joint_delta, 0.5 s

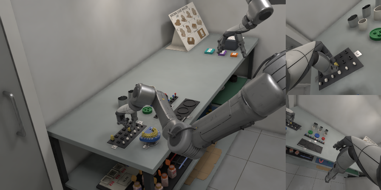R joints 56 77 -45 129 -119 80 -115, 515 -249 308, 0 0 -100, 100 0 0, 104, tips 9 -10 133, 25 112 135, 7 113 135, -11 113 131. L joints 39 17 -34 68 7 -67 52, 772 185 35, 0 0 -100, -98 -21 0, 6, tips 16 -35 134, 17 -66 136, 7 -47 80, -11 -43 72. Torso joints 860. Base. Camera -137 938 843, 64 -60 -48, -72 -69 -8

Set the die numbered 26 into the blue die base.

L499498498492498508502494t501495500i500505500m500500501r500500501 B500500500
